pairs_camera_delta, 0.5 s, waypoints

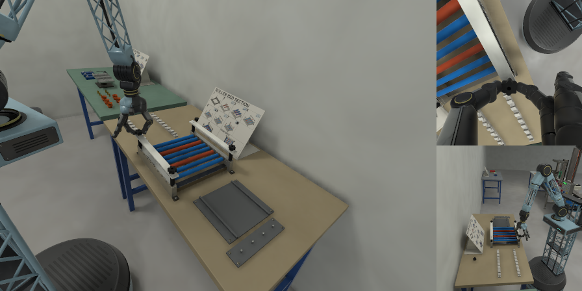R -385 -73 1010, -4 84 54, -98 7 -18, 24, tips 0 -25 175, 30 103 173, 0 23 177, -30 94 176. Base. Camera 1519, 10 -84 -53

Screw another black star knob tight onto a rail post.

position x=+0 y=+0 z=+2 rotation rx=-4.8 ry=+37.6 rz=+23.7 grip=-15 thumb thumb_x=+0 thumb_y=+22 thumb_z=-9 index index_x=+0 index_y=+5 index_z=-3 middle middle_x=+0 middle_y=-35 middle_z=-16 ring ring_x=+0 ring_y=+0 ring_z=+0 | base forward=+0 left=+0 turn_left=+0.0
